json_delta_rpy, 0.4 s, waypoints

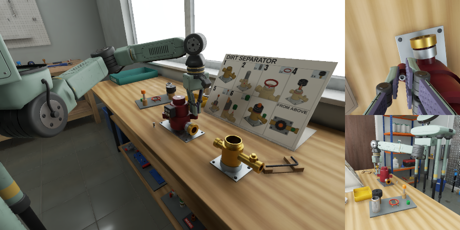R 697 -150 94, 0 0 -100, -89 46 0, 9. Base. Camera 178 -501 390, 65 61 -45, 65 -75 -7

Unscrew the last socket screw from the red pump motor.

{"arm": {"position": {"x": 6.0, "y": 0.3, "z": 0.1}, "rotation": {"roll": 0.0, "pitch": 0.1, "yaw": 57.1}, "grip": 0.06}, "base": {"forward": -0.1, "left": 0.0, "turn_left": 0.0}}
